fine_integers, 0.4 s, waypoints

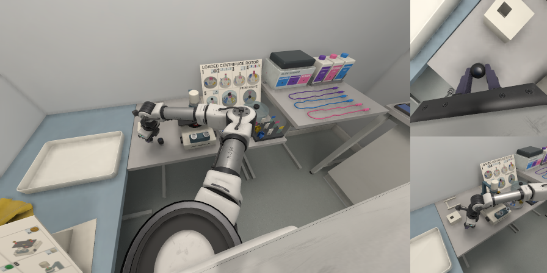R 787 115 862, 25 24 -94, 78 -62 5, 29. Base. Head -17 50. Camera 244 -23 1450, 61 -19 -77, -30 -95 0
78728,11461,86202,-26859,-13142,-5066,2946,0,0,0,-3019,8797

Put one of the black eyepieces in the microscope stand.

74144,7542,93623,-23786,-19912,-5164,0,1,0,0,-3000,8797
